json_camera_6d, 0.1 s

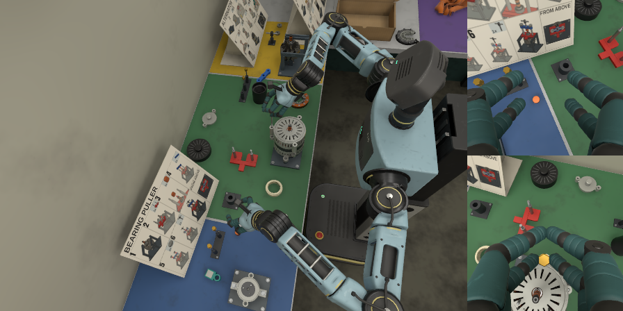R 134 -175 1120, -51 41 75, -2 -88 47, 0, tips 19 -5 131, 19 8 130, -19 12 131, -19 -15 131. L 17 194 992, -44 1 90, 60 -74 31, 47, tips 19 32 131, 19 -32 131, -19 -32 131, -19 32 131. Base. Camera 1198, -12 -46 -88
{"right": {"position": [0.134, -0.175, 1.120], "rotation": [-0.858, -0.230, -0.460, -0.017, -0.882, 0.471], "gripper": 0.000, "thumb": [0.019, -0.005, 0.131], "index": [0.019, 0.008, 0.130], "middle": [-0.019, 0.012, 0.131], "ring": [-0.019, -0.015, 0.131]}, "left": {"position": [0.017, 0.194, 0.992], "rotation": [-0.665, -0.677, -0.314, 0.605, -0.735, 0.305], "gripper": 0.047, "thumb": [0.019, 0.032, 0.131], "index": [0.019, -0.032, 0.131], "middle": [-0.019, -0.032, 0.131], "ring": [-0.019, 0.032, 0.131]}, "base": [0.000, 0.000, 0.000]}

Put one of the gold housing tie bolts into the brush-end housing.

{"right": {"position": [0.134, -0.175, 1.124], "rotation": [-0.858, -0.229, -0.460, -0.017, -0.882, 0.471], "gripper": 0.000, "thumb": [0.019, -0.003, 0.130], "index": [0.019, 0.005, 0.129], "middle": [-0.019, 0.006, 0.129], "ring": [-0.019, -0.009, 0.129]}, "left": {"position": [0.017, 0.194, 0.992], "rotation": [-0.665, -0.678, -0.314, 0.605, -0.735, 0.305], "gripper": 0.047, "thumb": [0.019, 0.032, 0.132], "index": [0.019, -0.032, 0.131], "middle": [-0.019, -0.032, 0.131], "ring": [-0.019, 0.032, 0.131]}, "base": [0.000, 0.000, 0.000]}
